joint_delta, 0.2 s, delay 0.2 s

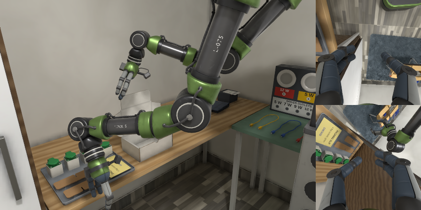R joints -32 33 76 3 -89 -95, 571 206 368, -19 68 -71, -64 46 61, 30, tips 0 -24 145, 12 23 147, -12 23 147. L joints 29 11 71 -24 -112 -41, 399 448 110, 2 0 -100, -99 14 -2, 60, tips 0 39 145, 12 -38 147, -12 -38 147. Torso joints 821. Base. Camera -167 761 653, 65 -68 -35, -73 -68 -3

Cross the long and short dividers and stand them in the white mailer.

R499500501499499500500t500500500i500500499m500500499 L500500500500500499501t500500500i500500500m500500500 B585479507
